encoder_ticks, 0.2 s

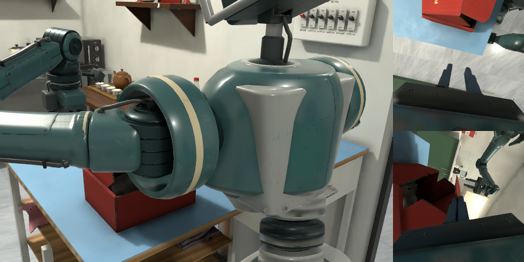R joints 35 65 -58 114 -17 44 -46, 369 -101 210, 3 100 1, -54 1 84, 2. L joints 91 56 -71 119 97 -106 -28, 393 229 274, 7 1 -100, -100 2 -7, 30. Torso joints 404. Base. Camera -368 501 570, 72 -61 -33, -64 -77 3
2447,2793,1385,3348,1857,2554,1522,2,3083,2690,1246,3403,3146,844,1733,30,404,0,0,2048

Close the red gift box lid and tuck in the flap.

2421,2784,1402,3341,1844,2556,1445,0,3083,2689,1245,3403,3146,844,1733,30,404,0,0,2048
